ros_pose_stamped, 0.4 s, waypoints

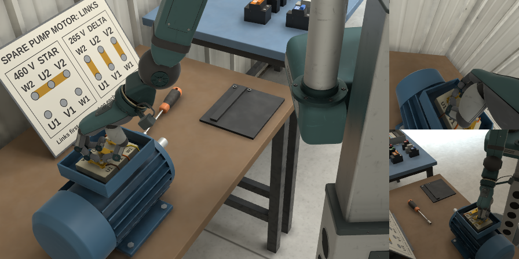R -15 576 208, -14 11 -98, 8 99 10, 0, tips 18 35 106, 18 55 109, 6 45 72. Base. Camera -720 336 868, 77 5 -64, 1 -100 -6
pose: {position: {x: -0.0150, y: 0.5757, z: 0.2082}, orientation: {x: -0.036, y: -0.996, z: -0.051, w: 0.071}}
gripper: {position: 0.0000}
thumb: {thumb_x: 0.0177, thumb_y: 0.0351, thumb_z: 0.1062}
index: {index_x: 0.0185, index_y: 0.0555, index_z: 0.1088}
middle: {middle_x: 0.0064, middle_y: 0.0445, middle_z: 0.0724}
base: {forward: 0.0000, left: 0.0000, turn_left: 0.000}

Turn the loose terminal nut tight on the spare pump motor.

pose: {position: {x: -0.0152, y: 0.5755, z: 0.2078}, orientation: {x: -0.036, y: -0.996, z: -0.052, w: 0.070}}
gripper: {position: 0.0043}
thumb: {thumb_x: 0.0152, thumb_y: 0.0331, thumb_z: 0.1054}
index: {index_x: 0.0219, index_y: 0.0597, index_z: 0.1080}
middle: {middle_x: 0.0063, middle_y: 0.0445, middle_z: 0.0716}
base: {forward: 0.0001, left: 0.0000, turn_left: -0.001}
